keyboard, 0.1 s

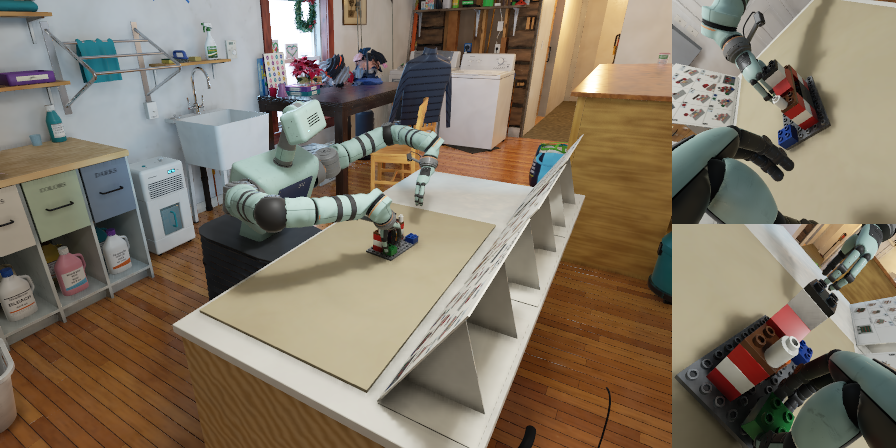R 153 613 1165, 1 100 0, 65 -1 76, 25, tips 12 20 104, 19 58 105, 4 58 105. L 287 553 1408, 0 100 -1, 32 1 95, 47, tips 13 -10 104, 20 -69 105, 5 -70 105. Base. Camera 1459, -1 41 91, 100 2 0

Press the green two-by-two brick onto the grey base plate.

R> f1 x15 L> d2 f2 w4 q1
